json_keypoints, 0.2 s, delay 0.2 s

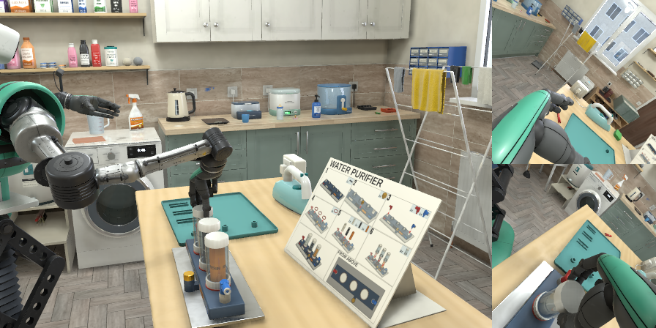R 281 -551 160, 1 0 -100, 51 86 0, 50, tips 15 10 124, 24 74 125, 7 76 125, -10 40 66, -21 39 60. L 494 95 366, 1 -96 -27, -100 -3 8, 96, tips 15 12 123, 21 -106 124, 4 -106 125, -13 -107 122, -28 -104 102. Base. Camera -580 -1316 570, 79 56 -24, 58 -82 -2
{"right": {"points": [279.5, -550.5, 279.9, 263.1, -581.2, 159.9, 298.7, -520.9, 160.0], "thumb": [14.9, 9.9, 124.4], "index": [24.3, 74.1, 125.5], "middle": [6.6, 75.8, 125.4], "ring": [-10.0, 40.0, 65.8], "little": [-21.0, 38.9, 59.8]}, "left": {"points": [492.6, 210.7, 398.7, 436.2, 93.2, 370.6, 551.8, 97.2, 361.5], "thumb": [15.1, 12.0, 123.1], "index": [21.1, -105.6, 124.2], "middle": [4.0, -106.2, 125.3], "ring": [-12.6, -106.9, 121.5], "little": [-28.1, -104.4, 102.2]}, "base": [0.0, 0.0, 0.000]}

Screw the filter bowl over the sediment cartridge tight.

{"right": {"points": [281.6, -550.3, 279.4, 256.4, -556.0, 159.2, 308.8, -546.3, 159.6], "thumb": [15.9, 23.9, 123.4], "index": [23.4, 68.0, 123.8], "middle": [6.5, 68.2, 123.5], "ring": [-10.0, 40.0, 60.6], "little": [-20.1, 39.4, 55.8]}, "left": {"points": [493.0, 210.6, 398.4, 436.8, 93.1, 370.3, 552.3, 97.2, 361.2]}}
